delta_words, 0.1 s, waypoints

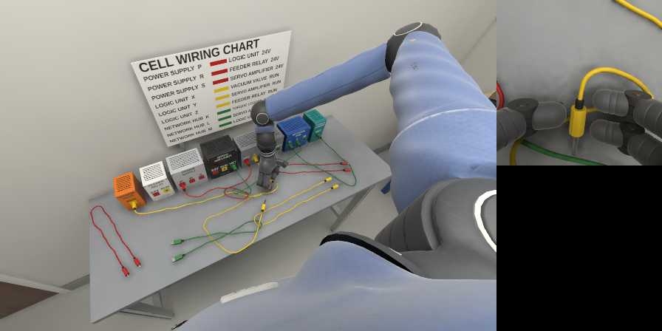R 105 815 545, 15 98 -11, -54 -1 -84, 22, tips 0 -23 158, 15 21 160, -15 21 160. Base. Head -26 52. Camera 830, 0 79 62, 100 0 0

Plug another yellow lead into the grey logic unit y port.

R right 0 tipaway 0 close 6t500505500i500495500m500496500 B500500500 E496501
